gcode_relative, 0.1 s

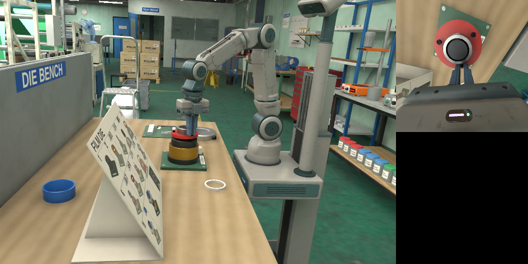R 407 207 136, 0 0 -100, -92 -39 0, 8. Base. Camera 499 1352 471, -10 -96 -28, -99 8 6

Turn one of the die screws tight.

G91 G1 X0.9 Y0.0 Z0.0 A0.0 B0.0 C-7.3 S0.0
